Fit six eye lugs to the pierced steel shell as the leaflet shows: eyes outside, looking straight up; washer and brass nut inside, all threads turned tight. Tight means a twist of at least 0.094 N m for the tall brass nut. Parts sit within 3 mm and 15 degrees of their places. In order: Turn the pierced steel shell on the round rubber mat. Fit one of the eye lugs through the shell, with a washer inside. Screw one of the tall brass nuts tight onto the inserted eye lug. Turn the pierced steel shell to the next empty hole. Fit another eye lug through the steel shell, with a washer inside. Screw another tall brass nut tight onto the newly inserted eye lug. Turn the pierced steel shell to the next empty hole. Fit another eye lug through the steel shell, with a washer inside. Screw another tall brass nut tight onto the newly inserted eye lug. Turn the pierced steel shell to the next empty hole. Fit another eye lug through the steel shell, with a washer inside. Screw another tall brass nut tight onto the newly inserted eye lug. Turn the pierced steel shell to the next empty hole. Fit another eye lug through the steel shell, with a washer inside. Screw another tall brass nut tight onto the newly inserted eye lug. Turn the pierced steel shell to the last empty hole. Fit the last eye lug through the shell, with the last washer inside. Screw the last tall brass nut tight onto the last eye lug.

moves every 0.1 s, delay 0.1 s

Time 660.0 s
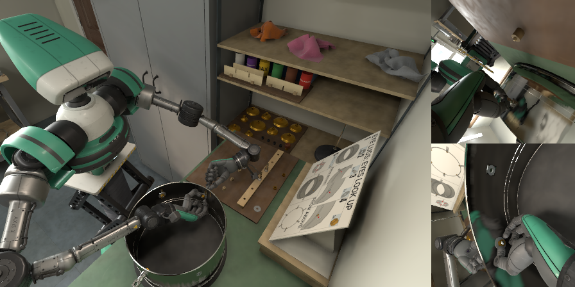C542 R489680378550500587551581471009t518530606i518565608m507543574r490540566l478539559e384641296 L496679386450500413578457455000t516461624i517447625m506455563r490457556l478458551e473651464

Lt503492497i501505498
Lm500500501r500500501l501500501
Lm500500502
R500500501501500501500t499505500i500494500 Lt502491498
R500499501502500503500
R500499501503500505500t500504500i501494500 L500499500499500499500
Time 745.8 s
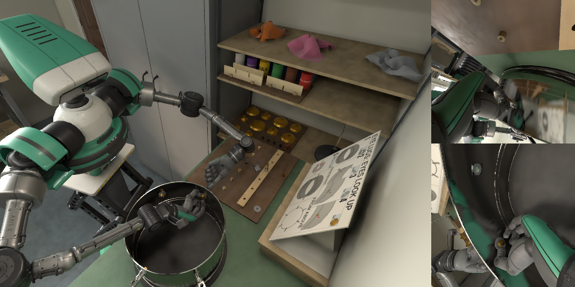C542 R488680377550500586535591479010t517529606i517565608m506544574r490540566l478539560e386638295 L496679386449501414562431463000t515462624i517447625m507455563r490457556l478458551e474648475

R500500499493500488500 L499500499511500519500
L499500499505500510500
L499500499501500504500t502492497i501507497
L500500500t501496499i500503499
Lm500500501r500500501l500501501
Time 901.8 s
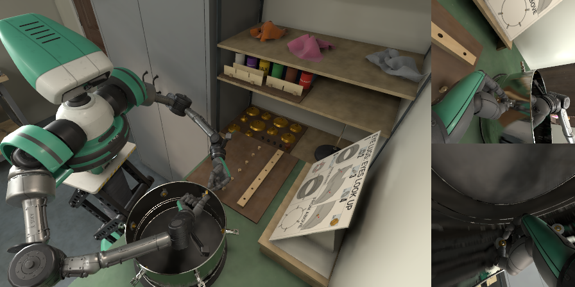C542 R490679377554500584451581531010t518529606i518563608m507545562r490542556l478542551e397648304 L498679385446500416431443545000t514461623i516447625m506455563r490457556l478458551e456668506

R500500500483500474500m500500506r500500505l500499503 L499501500528501541500
R500500500483500474500m499500506r500500503l500498505 L499500500528501541500e524477475
R499501500483500474500m499500505r500500502l500499504 L499500501528501541500
R499501500483500475500m500499504r500500502l501499503 L499499501528501540500
R500501500483500475500m500500502r500500502 L499499501527501540500
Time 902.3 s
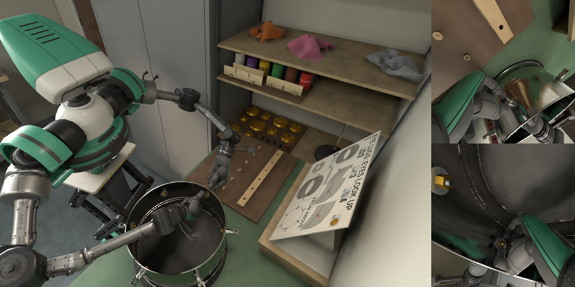C542 R490679377554500584495600504011t518529606i517565608m506544572r490540563l478539558e389644300 L498679385446499416494400504000t514461624i517447625m506455563r490457556l478458551e468654497

R500500500483500475500m500500502r500500502l500500501 L499499501527500541500
R500501500483500475500r500500502l500500501 L499499501527500540500
R500501501484500476500r500500502 L499498501525501537500
R500500501487500479500 L499499501522501533500t503488496
R499500501490500484500 L500499501516501526500
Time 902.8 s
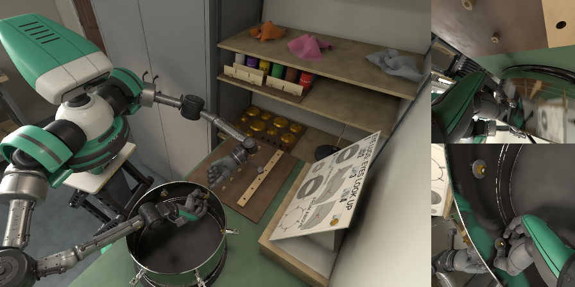C542 R490680377554500584538589476011t518529606i517565608m506544574r490540566l478539560e384644299 L498679385446500416558428463000t514461624i517447625m506455563r490457556l478458551e474650474

R500500500493500489500 L500499501511500518500
R500500500496501494500e498502500 L499499501506500509500
hold
hold
R500499500
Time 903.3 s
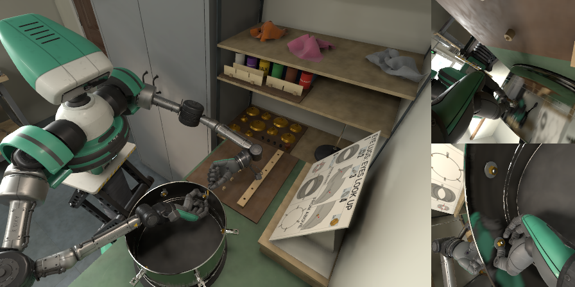C542 R490680377554500584550581468011t518529606i517565608m506544574r490540566l479539560e382646299 L497678385446500416572449454000t515462624i517448625m506455563r490457556l478458551e474649462

R500499500501500502500
R500499500507500511500
R500499500514500522500e508489499
R500499499518500529500 Lt504487495
R499498501522500533500
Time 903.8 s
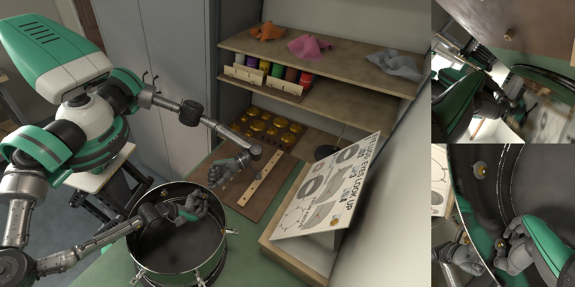C542 R490680377554500584531593479011t518529606i517565608m506544574r490540566l479539560e384643298 L497678385446500416572449454000t515462624i517448625m506455563r490457556l478458551e474649462

R499497502519500528500
R499498502511499516500
hold
hold
hold
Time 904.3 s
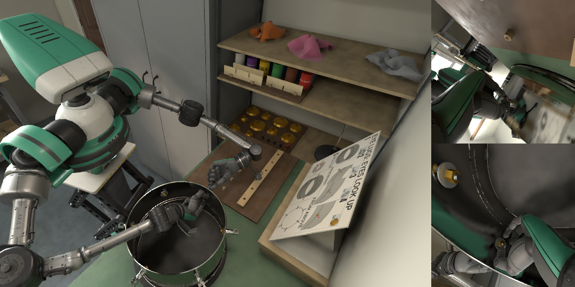C542 R490679377554500584500600500011t518529606i517565608m506544574r490540566l479539560e388643299 L497679385446500416572449454000t515462624i517448625m506455563r490457556l478458551e474649461

R500499500500500500500t500505501i501495500 L500500501499500499500
hold
R500499500501500501500t500504500i501494500 L500500501499500499500
Rt499499500i500494500 L500499501499500498500
R499500501501500501500t499497500i500495500 L500499501499500498500
R499500501501500502500 L500500501498500498500
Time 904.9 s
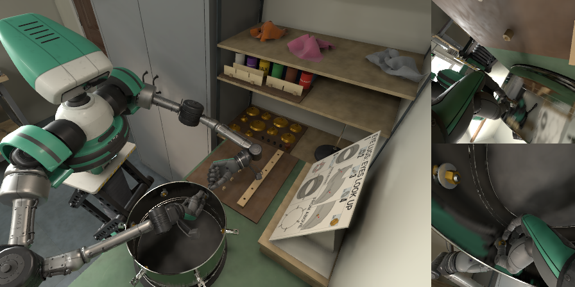C542 R490679377554500584499600501004t518532607i518559608m506544574r490540566l479539560e388643300 L497679385446500416571446454000t516462624i517448625m506455563r490457556l478458551e474649462

R500499501502500504500t501502498i501497498m500500499r500500499 L500500501495500494500
R500499501504500507500t501506497i501495496m500500497r500500497l500500497 L500499501492500488500
R500499501507500511500t501508496i501493495l501500497 L500500501487500480500e503499531
R500499500510500515500m500500497r500500497 L500500501483500474500
R500499500512500519500t501507497i502491495m500500497r500500497l501501498 L500500500480500470500
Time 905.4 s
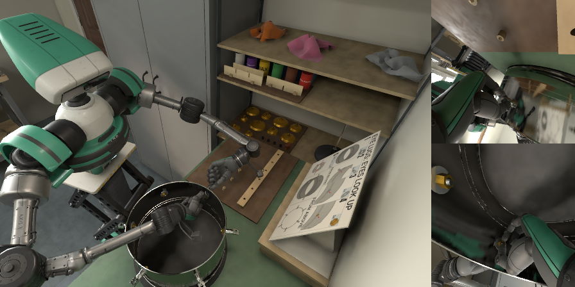C542 R490679377554500584489599507002t518533606i518557608m506544572r490540564l479539557e390644300 L497679385446500416560430461000t517462624i517448625m506455563r490457556l478458551e475649470

R500498501514500520500m500500497l501500498 L501500500477499467500
R500499501514500521500m500500497r500500497l500500498 L501500500476499465500t500487495
R500499501514500521500t500506497i501491495m500500497r500500497l500500498 L500500500476500464500
R500499500514500521500 L500499500476500464500e487507536
R500499501514500521500m500500497r500501497l500501498 L500499500476500465500
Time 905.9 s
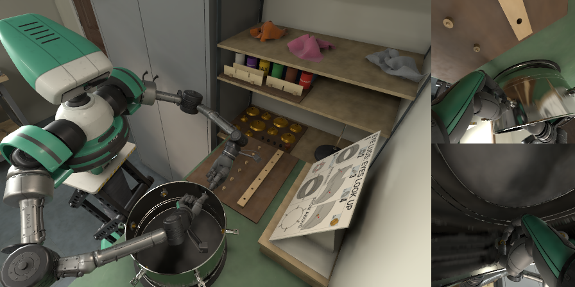C542 R490679377554500584455585529002t518534606i519557608m506544567r490540560l479540554e395646303 L498679385446500416507400495000t517462624i517448625m506455563r490457556l478458551e471653491

R501499501513500519500 L500499500478499467500
R501499501511500517500 L500499500480499471500
R501499501509500514500m500501498r499501499l500501499 L500499500484499477500
R500499501506500510500 L500499500488500484500
R500500501503500505500 L500499500493500491500
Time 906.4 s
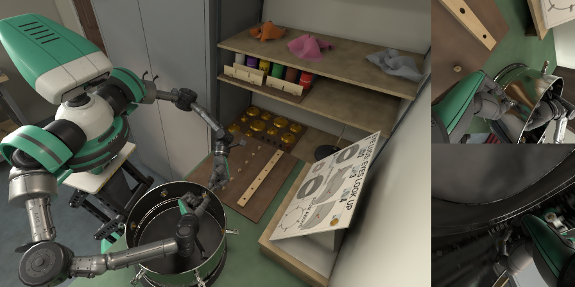C542 R490678377554500584431558544002t518534606i518557608m506544564r490541557l478541552e401649306 L498679385446500416455416529000t517462624i517447625m506455563r490457556l478458551e463658503

Rr500502499l500501499
hold
hold
R500500500500500499500t500503499i501495498r500499500 L500499500500500501500
R500500500499500498500t501500500i500499500l500499501 L500499500502500503500
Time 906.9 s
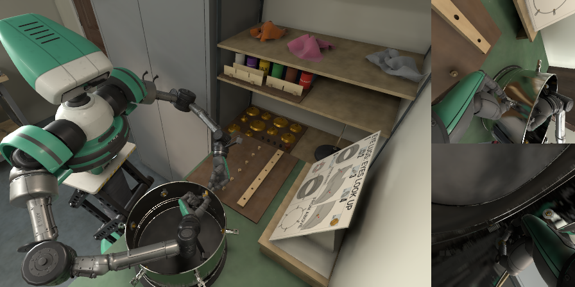C542 R490678377554500584429553545002t517534606i518557608m506545563r490543556l478542551e401650307 L498679385446500416448421533000t516462624i516447625m506455563r490457556l478458551e462660504

R499500500496500494500t500499500i500501500 L500499500504500507500
R499500500492500488500t500498500i500502500 L499499500507500511500
R499500500488500481500t500497501i500503500 L499500501513500519500
R500500500483500475500t500496501i500503500 L499500501518501526500
R500501500480500469500t500494501i499506499m500499504r500498502l501500501 L499499501521501531500e517485476
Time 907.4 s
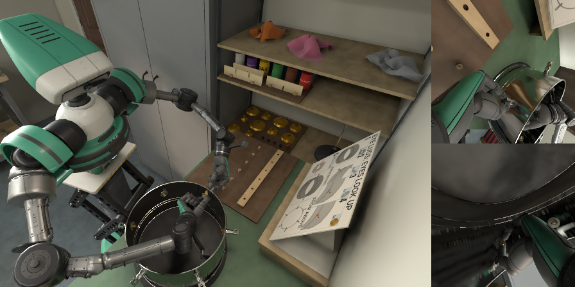C542 R490679377554500584442572537006t518531607i518560609m506545563r490542556l478541552e398649305 L498679385446500416467408521000t516462624i517447625m506455563r490457556l478458551e465658502

R500501500478500466500t500497499m500498507r500499506l500500503 L499499501523500534500
R499501501477500465500t500501499m500498507r500499505l500499504 L499499501524500536500
R499501501476500465500m500500506l500499503e482489491 L499499501524501537500
R500501500476500465500m500501504r500500502l501498504 L500499501524501536500
R500500499477500465500i500499500m500501503r500500502 L500499501524501535500
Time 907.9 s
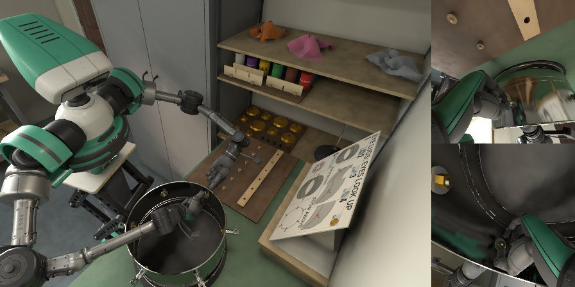C542 R490680377554500584498600501010t518529606i517565608m506543571r490540561l478540556e389645300 L498679385446499416530406482000t516462624i517447625m506455563r490457556l478458551e472651486

R500501500479500468500r500500502l501499503 L499499501522501533500
R500501501481500471500m500500501r500500502 L499499501520501530500
R500500501485500478500m500500501r500500502 L500499501515500523500
R499500501490501485500r500500502 L500499501510500516500
R500500500495501492500 L499499501505500508500
